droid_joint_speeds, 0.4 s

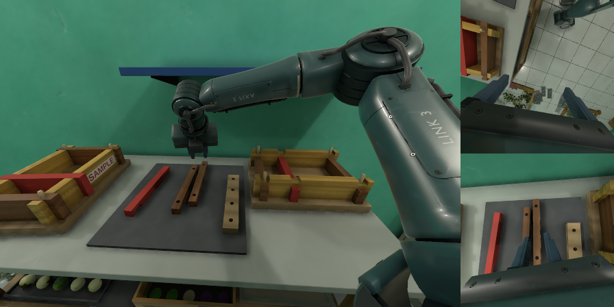R joints 129 23 -121 94 -86 69 81, 560 -119 1002, 50 -13 -85, -24 -97 0, 27. L joints 156 56 -129 77 -61 116 -94, 400 422 1156, 0 -1 -100, -94 34 0, 110. Torso joints 283. Base. Camera 113 -35 1239, 81 -34 -47, -39 -92 0

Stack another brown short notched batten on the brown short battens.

[-0.32, -0.51, -0.07, -0.49, -0.04, 0.06, 0.49, 0.75, 0.00, 0.00, 0.00, 0.00, 0.00, 0.00, 0.00, 0.00, 0.000, 0.000, 0.000, 0.000]
